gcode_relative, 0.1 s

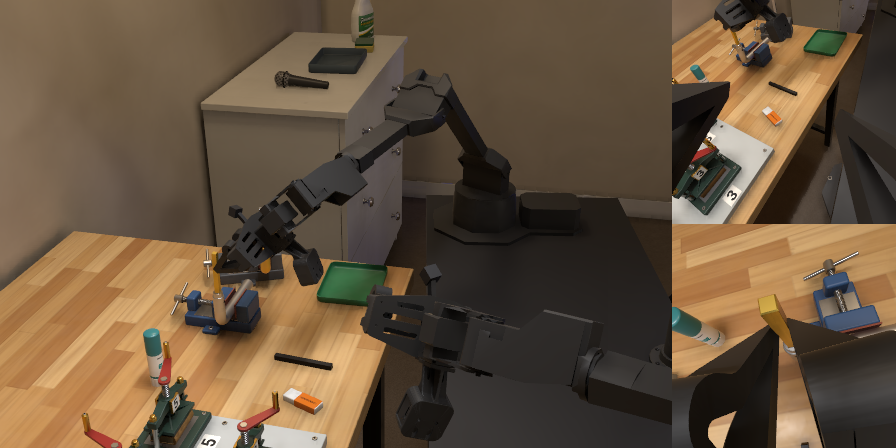R 510 -54 152, 71 -13 -69, -18 -98 0, 7. L 218 256 276, 41 -83 -39, -89 -26 -38, 66. Camera 202 1048 792, 10 -89 -45, -100 -10 -3

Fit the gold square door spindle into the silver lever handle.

T1 G91 G1 X0.2 Y-0.3 Z-3.0 A0.1 B-0.2 C0.0 S0.0
